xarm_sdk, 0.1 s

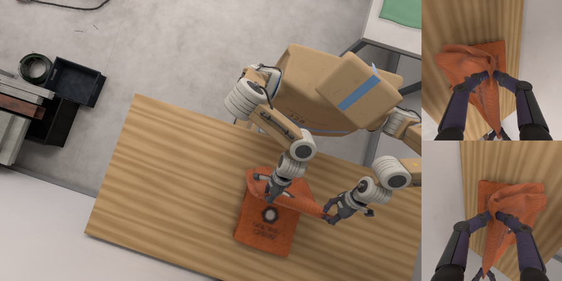R 443 -111 322, 51 5 -86, -86 -7 -51, 1, tips 0 -6 146, 0 12 146. L 443 117 322, 51 -4 -86, 85 -8 51, 3, tips 0 9 146, 0 -10 147. Base. Camera 396 -351 1216, -10 -3 -99, -31 95 0
right.set_servo_cartesian([442.5, -110.5, 321.8, -149.3, 0.1, -85.0])
right.set_gripper_position(9)
right.move_thumb(0.0, -6.2, 146.4)
right.move_index(0.0, 11.7, 146.0)
left.set_servo_cartesian([442.6, 117.4, 321.7, 149.1, -0.1, 85.0])
left.set_gripper_position(19)
left.move_thumb(0.0, 9.0, 146.1)
left.move_index(0.0, -10.5, 147.0)
base.move(0.0, 0.0, 0.0)

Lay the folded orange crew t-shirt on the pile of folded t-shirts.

right.set_servo_cartesian([465.5, -111.1, 306.6, -147.8, -0.1, -85.0])
right.set_gripper_position(0)
right.move_thumb(0.0, 20.1, 130.1)
right.move_index(0.0, -23.6, 124.1)
left.set_servo_cartesian([465.5, 116.7, 306.4, 148.0, 0.0, 85.0])
left.set_gripper_position(0)
left.move_thumb(0.0, -17.2, 130.8)
left.move_index(0.0, 27.2, 123.0)
base.move(0.0, 0.1, 0.0)
